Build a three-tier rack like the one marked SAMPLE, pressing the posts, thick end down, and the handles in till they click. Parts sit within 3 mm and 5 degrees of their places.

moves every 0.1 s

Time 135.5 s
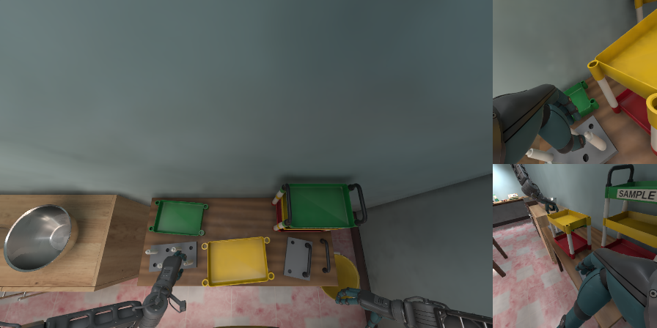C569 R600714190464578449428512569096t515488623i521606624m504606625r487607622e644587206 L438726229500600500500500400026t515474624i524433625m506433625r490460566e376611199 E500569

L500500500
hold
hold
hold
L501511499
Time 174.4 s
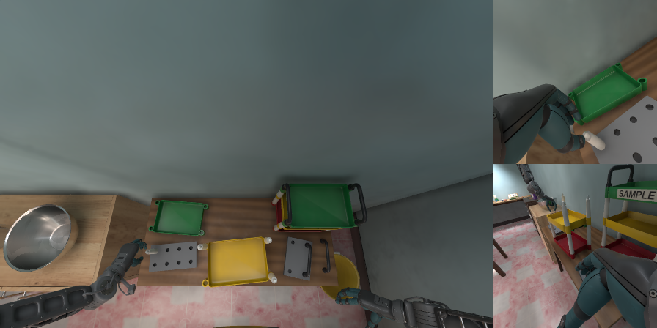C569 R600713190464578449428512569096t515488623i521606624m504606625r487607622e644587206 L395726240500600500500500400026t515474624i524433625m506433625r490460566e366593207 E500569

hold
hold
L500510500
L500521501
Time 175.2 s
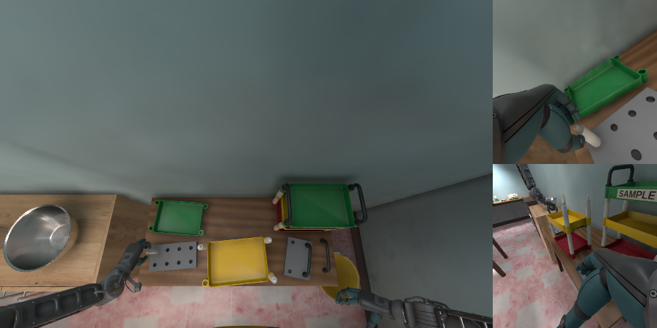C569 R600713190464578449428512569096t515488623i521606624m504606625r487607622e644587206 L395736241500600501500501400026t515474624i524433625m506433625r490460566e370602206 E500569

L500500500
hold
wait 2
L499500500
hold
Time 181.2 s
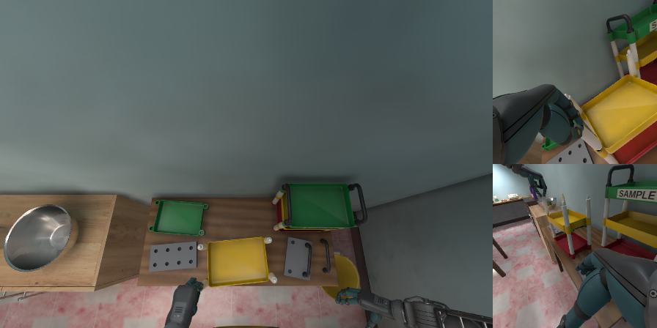C569 R600714190464578449428512569096t515488623i521606624m504606625r487607622e644587206 L464687214507599508500508400000t515461624i524444626m506447625r489457556e375610195 E500569

L500506500
hold
hold
hold
L500503500
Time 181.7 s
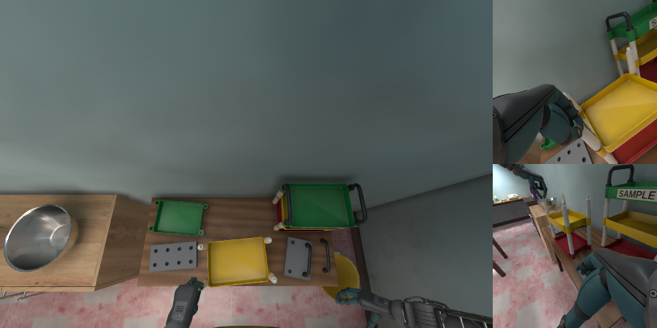C569 R600714190464578449428512569096t515488623i521606624m504606625r487607622e644587206 L464688214507599508500508400000t515461624i524444626m506447625r489457556e376610195 E500569

L500507500e502504503
L499512500e503505504
L497514500
L495516498
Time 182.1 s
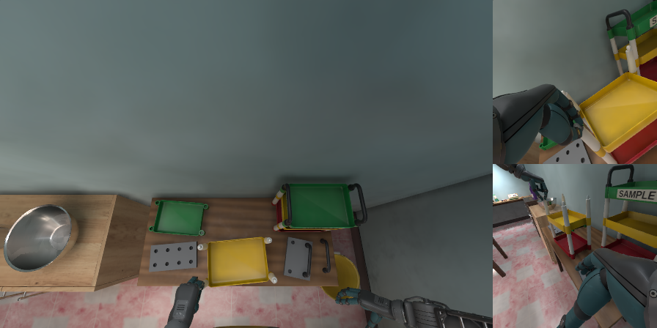C569 R600714190464578449428512569096t515488623i521606624m504606625r487607622e644587206 L465691214507599508501508400000t514461624i524445625m506448624r489457556e376611196 E500569

L494519498t502489496i499506498m500502499
L494520498
L494518498
L497511499
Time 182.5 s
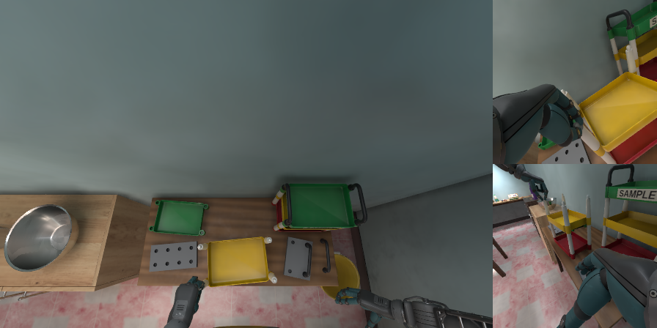C569 R600714190464578449428512569096t515488623i521606624m504606625r487607622e644588206 L464691214508599508501508400000t515460623i525444626m506448622r489457556e376611196 E500569

L499503499
L501497500
L501492500
L501492501
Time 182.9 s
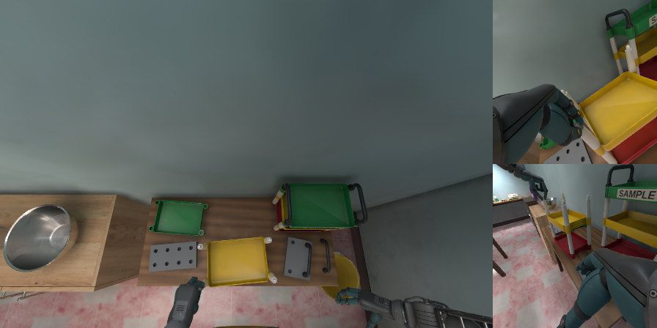C569 R600713190464578449428512569096t515488623i521606624m504606625r487607622e644587206 L465690214507599508500508400000t515460623i525443626m506448624r489457556e376611195 E500569

L500495500
hold
hold
hold
L500504500
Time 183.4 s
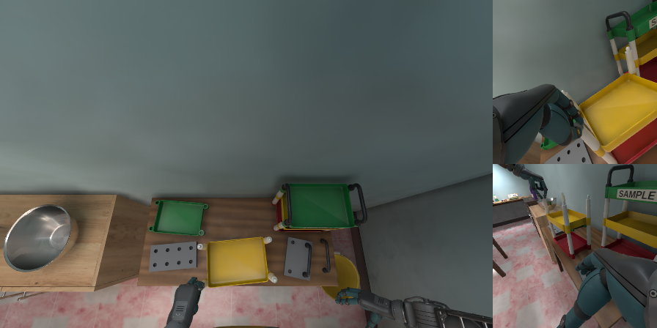C569 R600713190464578449428512569096t515488623i521606624m504606625r487607622e644587206 L465689214507599508500508400000t515460623i525443626m506448624r489457556e376611195 E500569

L500507500
hold
L500502501
hold
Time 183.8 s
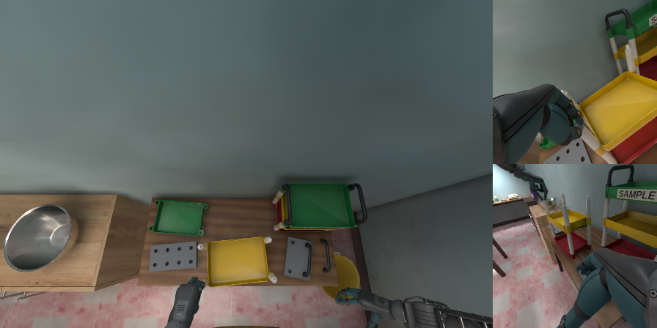C569 R600714190464578449428512569096t515488623i521606624m504606625r487607622e644587206 L465691214507599508500508400000t515460623i525443626m506448624r489457556e376611195 E500569

hold
L500500500
hold
Lt501495499i499504499m500501499
Lt500501500i500501500m500501500
Lt500502500i500498500m500498500
Lt500504500i500496500m500495500
Lt500510500i500489499m500488500r500501502
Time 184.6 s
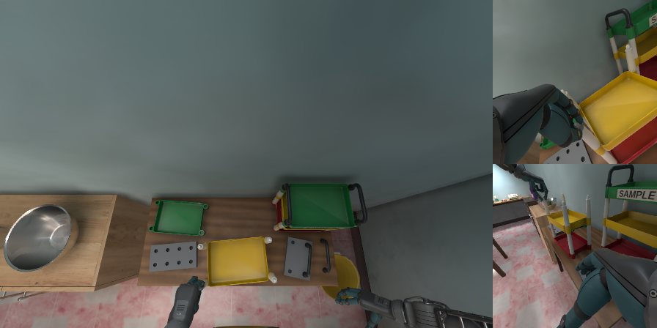C569 R600714190464578449428512569096t515488623i521606624m504606625r487607622e644587206 L464691214507599508500508400006t514463624i525440626m506445623r489457556e376611195 E500569

Li499490499m500486501r500501505
Li499494500m500489502
Li499499500m500496501r501501505
L500495500t501502501i499501500r501501505
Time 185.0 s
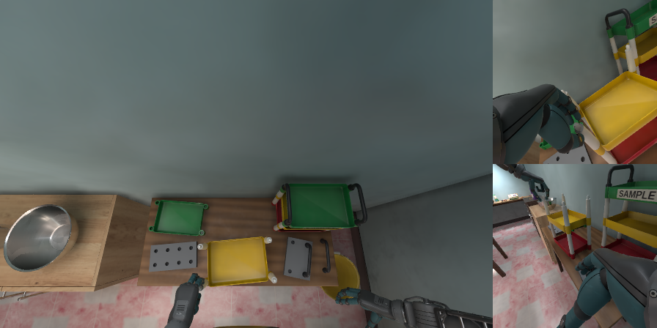C569 R600714190464578449428512569096t515488623i521606624m504606625r487607622e644587206 L465690214507599508500508400024t514471624i524432626m506432625r490458562e376611195 E500569

L500486500m500501500r500501504
L495483505501500501500i500501500r500501503
L487487513502501501500
L477497522503501501500
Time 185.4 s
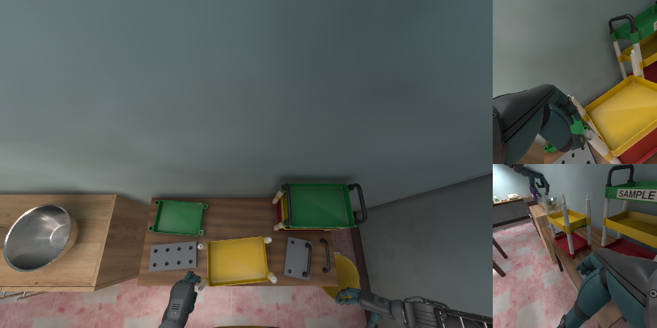C569 R600714190464578449428512569096t515488623i521606624m504606625r487607622e644587206 L461685217506599509499509400024t515473625i524433625m506433625r490459566e374608196 E500569

L469507529504501500500
L466516532504501500500
L466522534504501501500
L467526532504501501500
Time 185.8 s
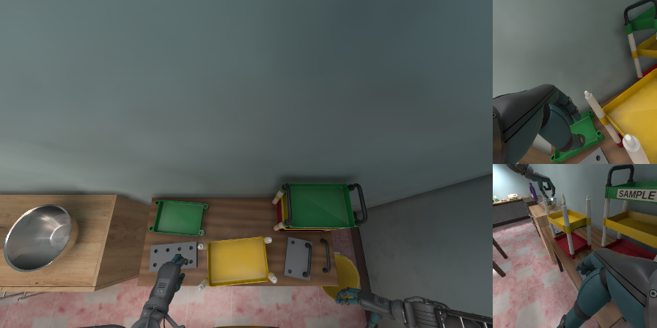C569 R600714190464578449428512569096t515488623i521606624m504606625r487607622e644587206 L447692231505599515498515401024t515473625i524434625m506433625r490460566e368599201 E500569

L468528531504501501500
L468530529504501501500
L470533528504501501500e501503509
L471535527505501501500e504509509
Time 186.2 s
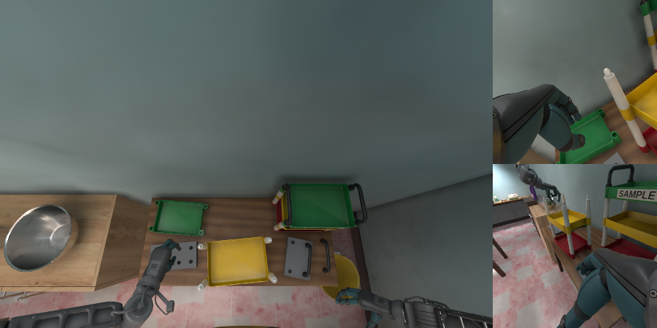C569 R600714190464578449428512569096t515488623i521606624m504606625r487607622e644587206 L435705243504598521496521402024t515473625i524434625m506433625r490460566e367597205 E500569

L473537527505501501500
L475539524504501501500
L476541523504501501500
L478543521504501501500
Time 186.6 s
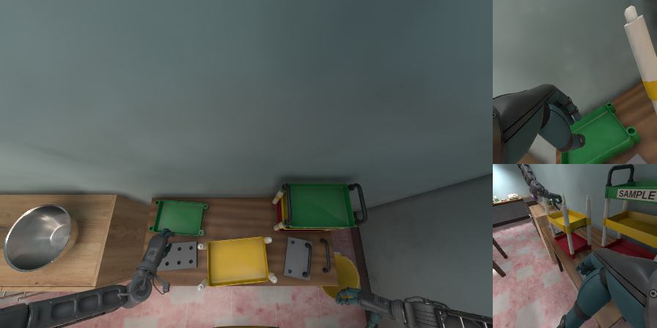C569 R600714190464578449428512569096t515488623i521606624m504606625r487607622e644587206 L424721253504596527495527404024t515473625i524434625m506433625r490460566e371604207 E500569

L481545518504501501500
L485547514504501501500
L488548511504501501500
L491543507503500501500
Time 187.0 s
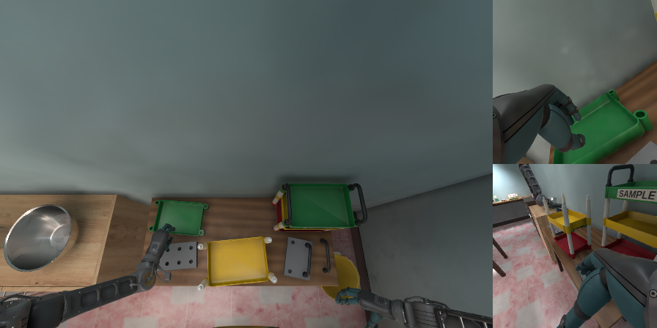C569 R600714190464578449428512569096t515488623i521606624m504606625r487607622e644587206 L418740259503594533493533406024t515473625i524434625m506433625r490460566e381618209 E500569

L495534503502500501500
L498521501
L499509500
hold
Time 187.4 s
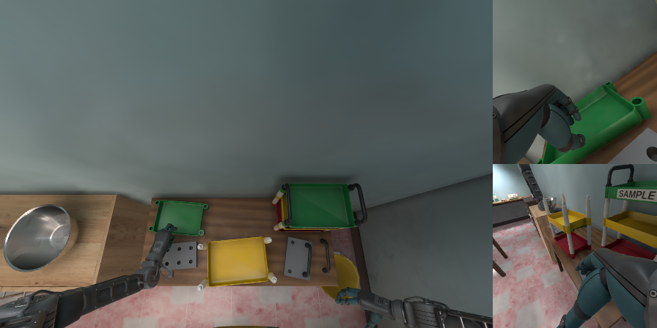C569 R600714190464578449428512569096t515488623i521606624m504606625r487607622e644587206 L418747260503594534493534406024t515473625i524434625m506433625r490460566e388625210 E500569

L499500500500500500500
hold
L500500500
hold
L499505500
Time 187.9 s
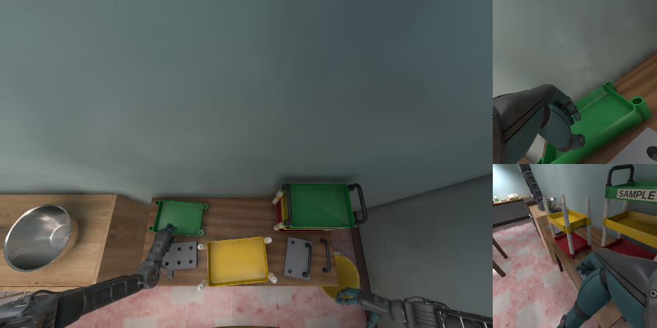C569 R600714190464578449428512569096t515488623i521606624m504606625r487607622e644587206 L417747260503594534493534406024t515473625i524434625m506433625r490460566e388625210 E500569

L499513501
L500522501
L501527500
L500527500
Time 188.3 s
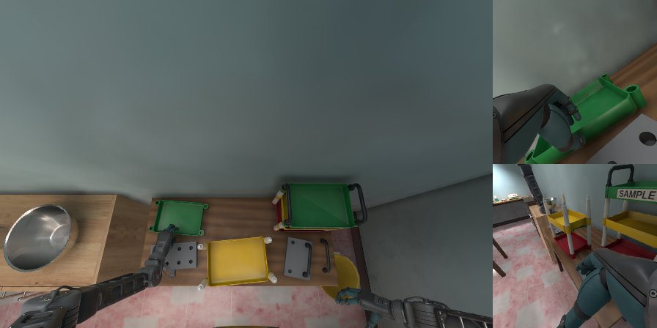C569 R600714190464578449428512569096t515488623i521606624m504606625r487607622e644587206 L417757260503594534493534406024t515473625i524434625m506433625r490460566e396631211 E500569

L500524500
L500517501
hold
hold
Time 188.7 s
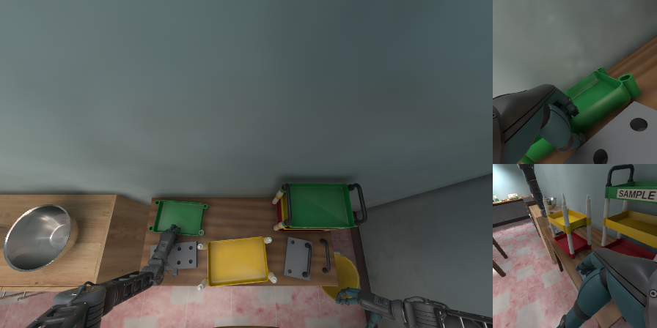C569 R600714190464578449428512569096t515488623i521606624m504606625r487607622e644587206 L417762260503594534493534406023t516471624i524434625m506433625r490460566e406637212 E500569

hold
Lt499502500
Lt499496500i500505500m501504500
hold
Li500506500m500504500
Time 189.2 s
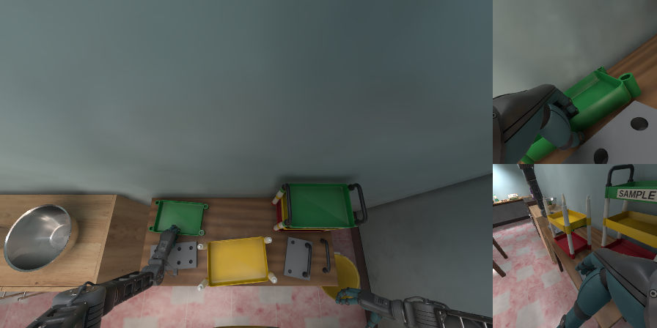C569 R600714190464578449428512569096t515488623i521606624m504606625r487607622e644587206 L417762260503594534493534406016t515468624i524438626m507437625r490460566e407637212 E500569

L500500500t500496500i500506500m500504500
Lt500496500i500506500m500504500
Lt500496500i500506500m500504500
Lt500496500i500506500m500505500
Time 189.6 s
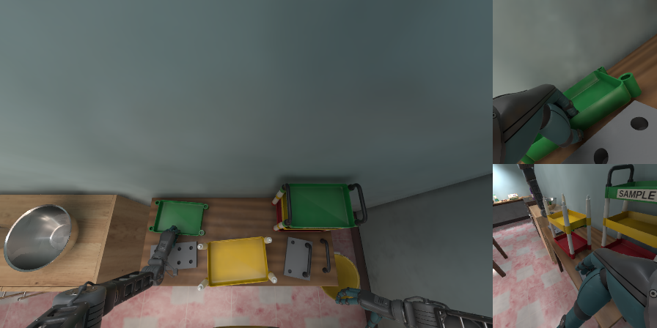C569 R600714190464578449428512569096t515488623i521606624m504606625r487607622e644587206 L417762260503594534493534406006t515464624i524445626m506441625r490460566e407637212 E500569

Lt500496500i500506500m500505500
Lt500496500m500505500
Lt500501500i499502499m500505500
Lt501488496i497510497m499504498
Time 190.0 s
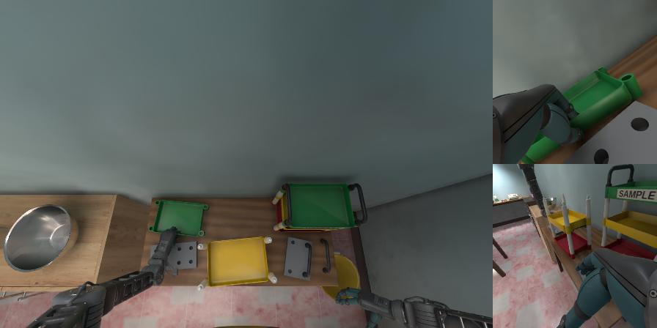C569 R600714190464578449428512569096t515488623i521606624m504606625r487607622e644587206 L417762260503594534493534406003t515465625i524447627m506448625r490460566e406637212 E500569

Lt504465483i494520491m499513492r500500498
Lt509448464i491528484m498521484r500500497
Lt511445457i491529482m497523482
L500495500i490528483m495524483r500500497
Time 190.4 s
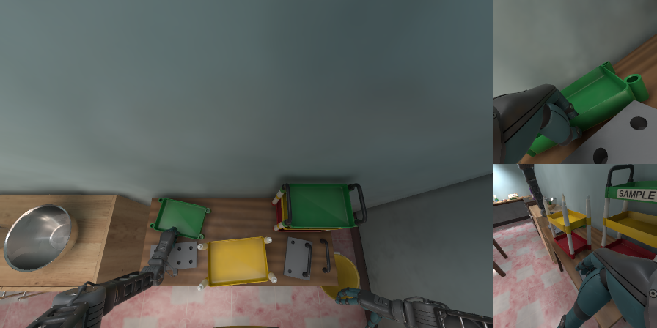C569 R600714190464578449428512569096t515488623i521606624m504606625r487607622e644587206 L417762260503594533493534406000t514460624i524451625m506448624r490459563e407637212 E500569

L500486500m497526481r500500497
L499480500t512448459
L499477500r500500497e472483499
L500482501501500500500e480487501
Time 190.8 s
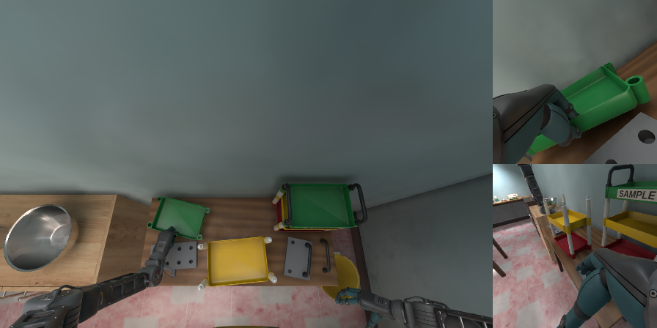C569 R600714190464578449428512569096t515488623i521606624m504606625r487607622e644587206 L417755260503594533493533406000t513460623i524451625m506448624r490459559e397632211 E500569

L500490501
Lr500499498
hold
hold
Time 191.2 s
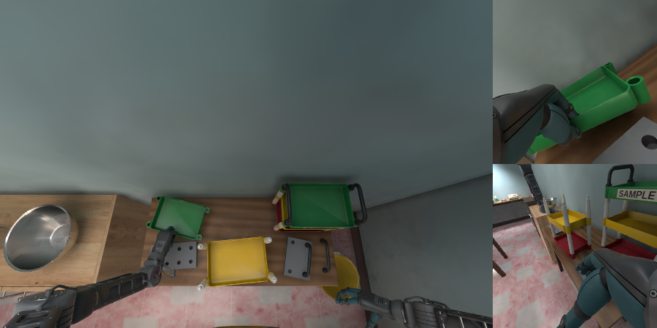C569 R600714190464578449428512569096t515488623i521606624m504606625r487607622e644587206 L417753260503594534492534406000t513460623i524451625m506448624r490458557e394630211 E500569

L500499500t513448459m497527480r500499499
L500497500
L501486500501499500500
L501474500501498500500
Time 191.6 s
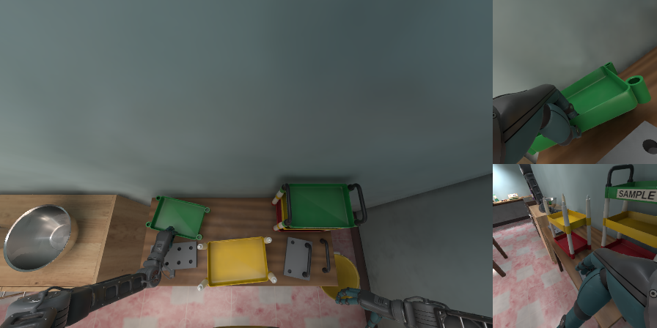C569 R600714190464578449428512569096t515488623i521606624m504606625r487607622e644587206 L418750260502594534493534406000t514460623i524451625m506448624r490458556e392629211 E500569

L502461500501498499500
L505453500501497499500
L510447500501497499500
L514445500501497499500
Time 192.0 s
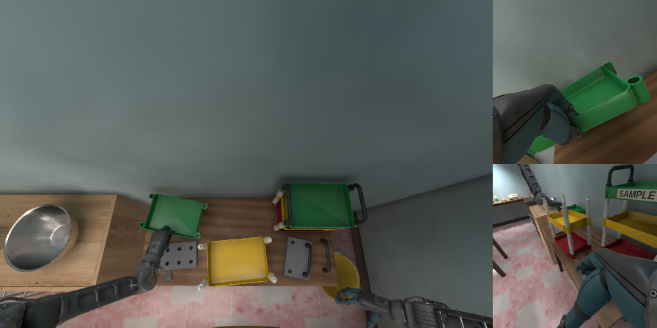C569 R600714190464578449428512569096t515488623i521606624m504606625r487607622e644587206 L420731260501594534497534406000t514460623i524451625m507448624r490458556e379616208 E500569

L518445500501497499500
L522446499501497499500e482474500
L527448499501497499500
L530449499501496499500
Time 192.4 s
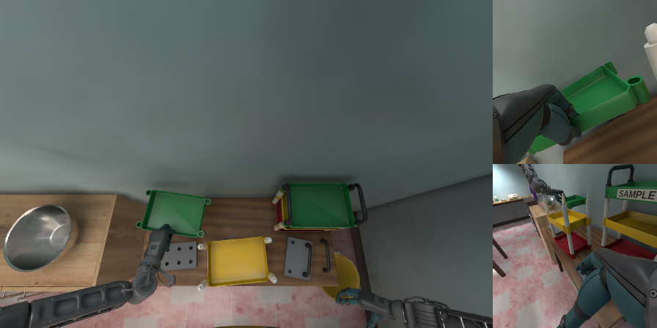C569 R600714190464578449428512569096t515488623i521606624m504606625r487607622e644587206 L429709259500594534502534406000t514460623i524451625m506448624r490458556e371605207 E500569

L533452497501496499500
L536454495501497500500
L539457494501497500500
L541460492501497499500
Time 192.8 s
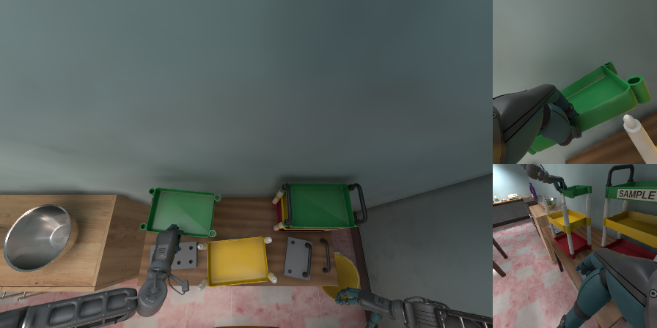C569 R600714190464578449428512569096t515488623i521606624m504606625r487607622e644587206 L444691257498594534507534406000t514460623i524451625m506448624r490458556e370603206 E500569

L543463489501496499500t513448459i490527484m497527479r500499499e512520498
L544466485501496499500
L545469482501497499500
L545473477501497500500
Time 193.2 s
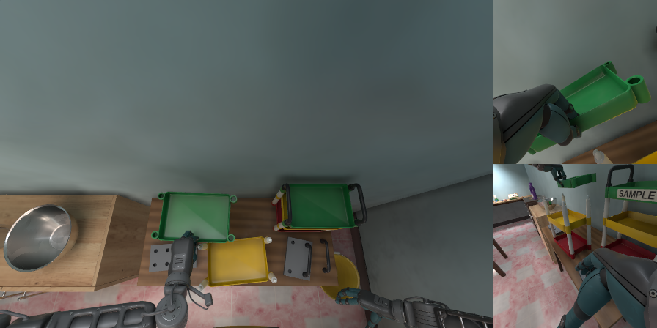C569 R600714190464578449428512569096t515488623i521606624m504606625r487607622e644587206 L462677251498594534512534407000t514461623i524451625m506448624r490457555e377613204 E500569

L545477472501497500500
L544481468501496499500e538536483
L542486464501496499500
L540490461501497500500
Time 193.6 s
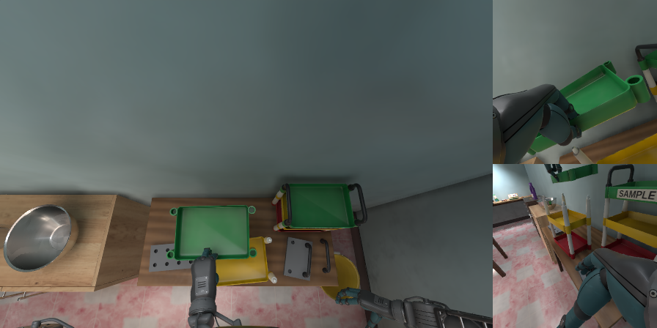C569 R600714190464578449428512569096t515488623i521606624m504606625r487607622e644587206 L480670237496594535517535408000t514461623i524451625m506448624r490457555e392628197 E500569

L537497456500497500500e540519462
L534503455500496499500e538510452
L530513456500496499500e535503453
L526521460501497499500
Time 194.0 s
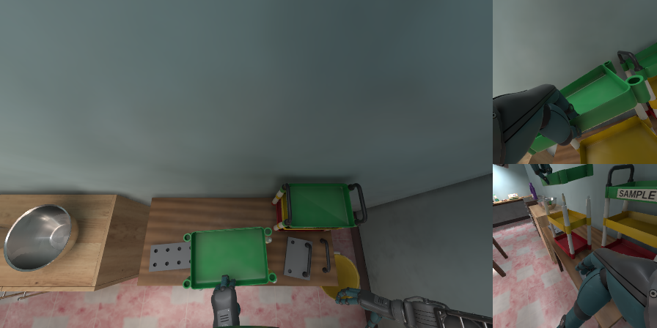C569 R600714190464578449428512569096t515488623i521606624m504606625r487607622e644587206 L493673219495594534522534409000t514461623i524451625m506448624r490457555e408633180 E500569

L516525473501498500500
L508523486
L502515496500499500500t514447458i490527484m497528478
hold
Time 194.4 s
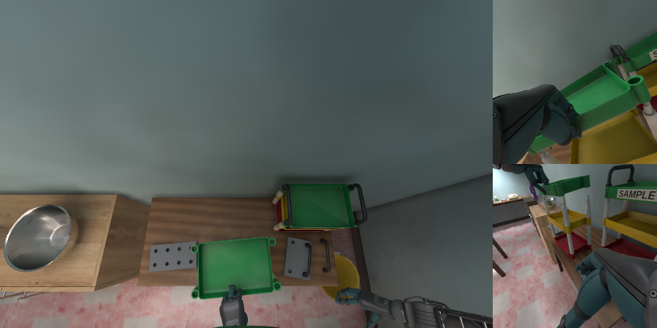C569 R600714190464578449428512569096t515488623i521606624m504606625r487607622e644587206 L496681213494594535524535409000t514461624i524451625m506448624r490457555e414634175 E500569

hold
hold
L500503501498502501500
L500508501497503501500
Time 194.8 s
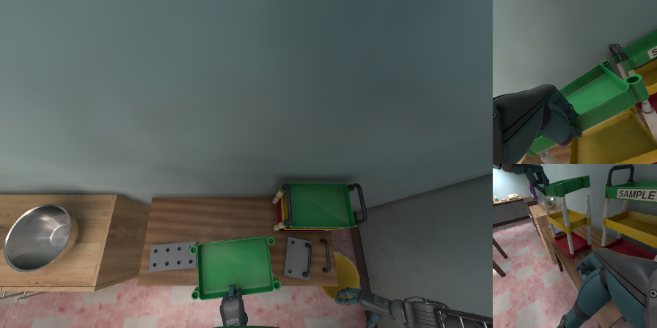C569 R600714190464578449428512569096t515488623i521606624m504606625r487607622e644587206 L496682214494594533522533408000t514461624i524451625m506448624r490457555e414634175 E500569

L500509501
L500509500
L500508500
L500508501500500500500
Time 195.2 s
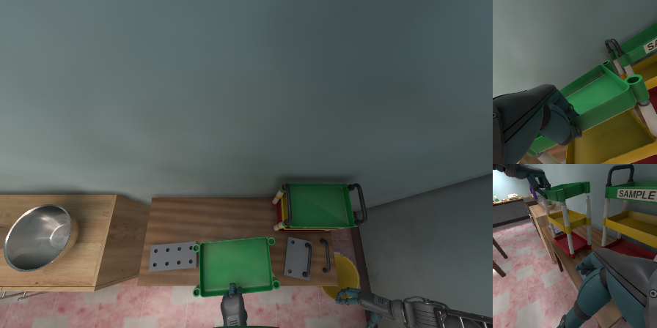C569 R600714190464578449428512569096t515488623i521606624m504606625r487607622e644587206 L496686214494595532521532408000t514461624i524451625m506448624r490457555e414634176 E500569

L500506501498500500500
L500505501497500500500
L500504501496500500500
L500504501496500500500
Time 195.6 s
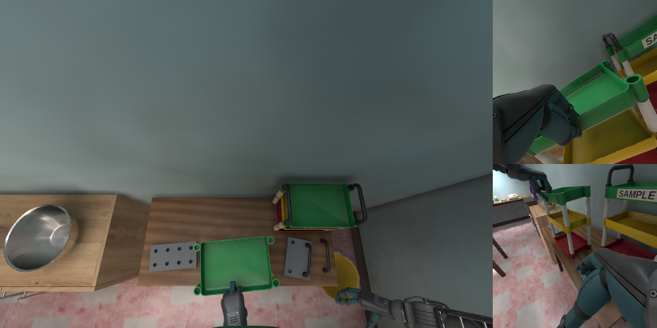C569 R600714190464578449428512569096t515488623i521606624m504606625r487607622e644587206 L496688214494596527521527406000t514461624i524451625m506448624r490457555e414634176 E500569

hold
hold
L500499500500500500500
hold
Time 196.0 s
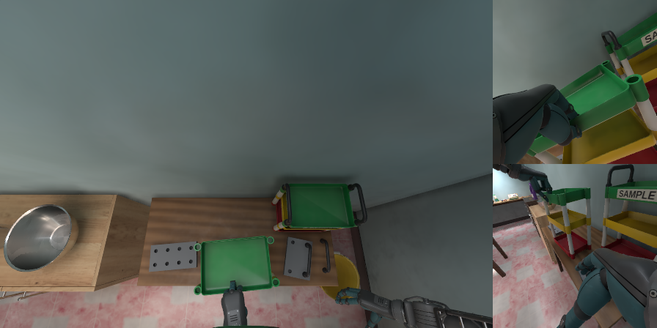C569 R600714190464578449428512569096t515488623i521606624m504606625r487607622e644587206 L496689214495597525521525406000t514461624i524451625m506448624r490457555e414634176 E500569

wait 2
Rr500499500 L500500500
Ri501500500m501500500r500480501
Ri502500500r501448487
Ri502500500m502500500r502437457
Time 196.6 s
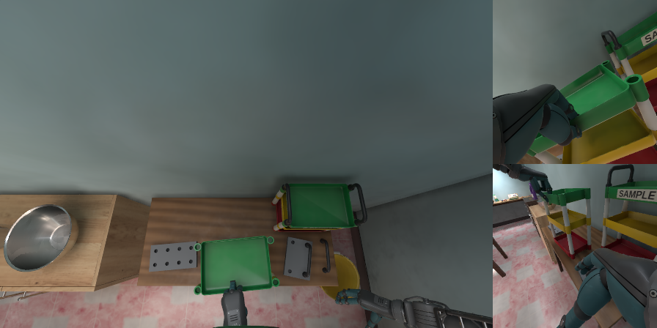C569 R600714190464578449428512569096t515488623i522605624m505606625r488567616e644587206 L496689214495597525521525406000t514461624i524451625m506448624r490457555e414634176 E500569

Rr502458447
Rr502486461
Rr501499486
Rr500500495
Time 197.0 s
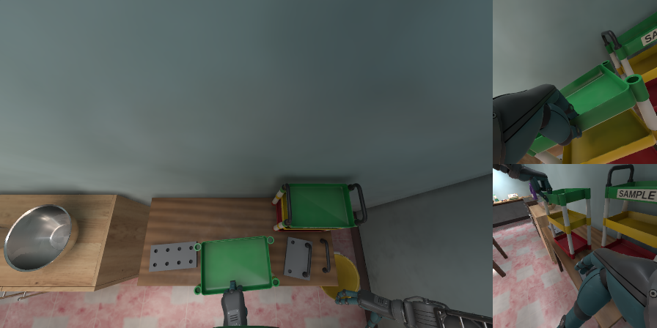C569 R600714190464578449428512569096t515488623i523606624m506606625r490540569e644587206 L496689214495597525521525406000t514461624i524451625m506448624r490457555e414634176 E500569

Rt500505501i501492501m500494500 L500500500500500500500t511456472i493521489m498522484
Rt500512501i501485501m500488500 Lt504483494i498507497m499508495
Rt500513501i500486501m500488500 L500499500t500501500i500499500m500499500
Rt500513500i500489500m500488500 Lt500503500i500497500m500497500
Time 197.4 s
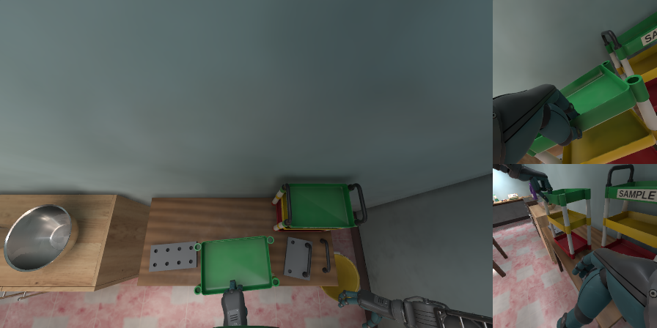C569 R600714190464578449428512569077t515500624i524591626m506594625r490540567e644587206 L497689214495597525521525406000t514463624i525449626m506446625r490457555e414634176 E500569

Rt500512500i500489500m500488500 Lt500504500i500495500m500496500
Rt500513500i500489500m500488500 Lt501515500i501482499m500483500r500502504
Rt500513500i500489500m500488500 Lt501515500i500481499m500485500r500503506
Rt500511500i500495500m500488500 Lt501509500i499487500m500490501r500502508
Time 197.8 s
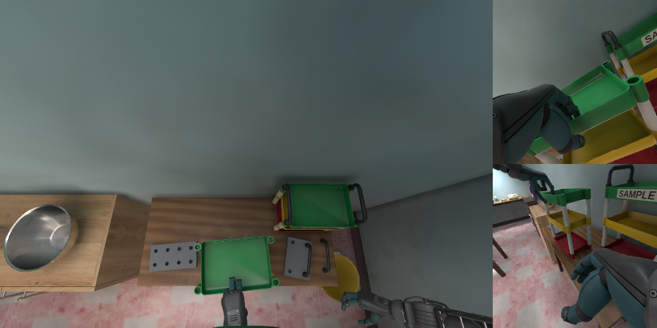C569 R600714190464578449428512569048t515515624i524577626m506579625r490540567e644587206 L497689214495597525521525406029t515477624i525432625m506431624r490459560e414634176 E500569

Rt500508500i500494500m500495500 Lt500501500
Rt500502500m500495500 Lr500500504
Rt500498500i500499500m500499500 Lt500499500r500500503
Rt501509498i499494499m500493498r500501498
Rt500502500i500499500m500499500r500500499 L500498500
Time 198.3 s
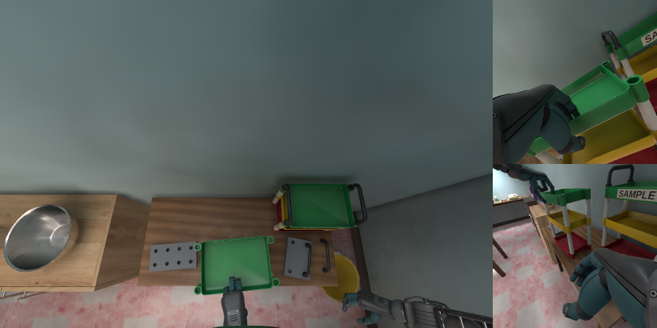C569 R600714190464578449428512569037t515520624i524573625m506572625r490540566e644587206 L496689214495597525521525406030t515476624i524430625m506431625r490459566e414634176 E500569

Rt500510498i500494499m500495499r500500499 L500490500
Rt499497501i500502500m500502501r500500501 L499480500
Ri500502500 L495473500e491497500
L487473500499501500500
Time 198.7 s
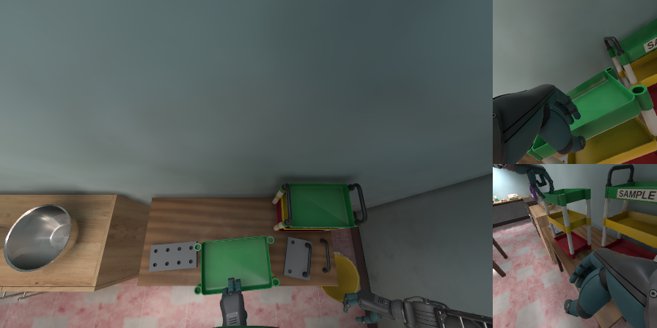C569 R600714190464578449428512569033t515523624i523571625m506571625r490540566e644587206 L496682214495597525521525406030t515476624i524430625m506431625r490459566e412633176 E500569

L472479500498502500500
L457486499497502500500
L447492499497502500500
L445496499497503500500
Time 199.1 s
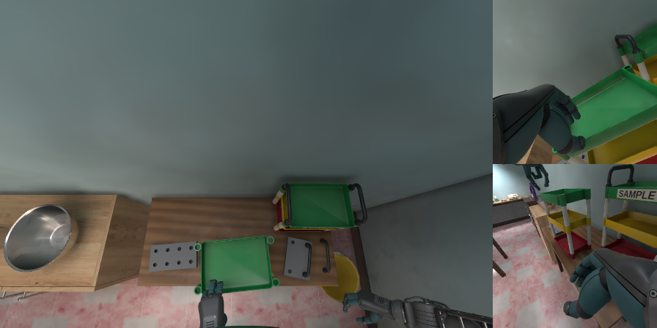C569 R600714190464578449428512569035t515522625i524572625m506572625r490540566e644587206 L481675214496598521519521404030t515476624i524430625m506431625r490459566e396625178 E500569

L444499500497503500500e446459522
L444501500497503500500e450455525
L444502500497503500500e454450526
L444503498496503500500e461446526
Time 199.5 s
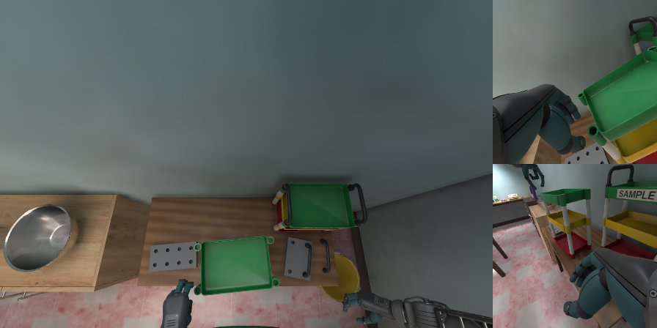C569 R600714190464578449428512569035t515522625i524572625m506572625r490540566e644587206 L458675213497599517514517403030t515476624i524430625m506431625r490459566e375606187 E500569

L444504499497502500500
L445505500497502500500
L445506499497503500500
L444506499496503500500
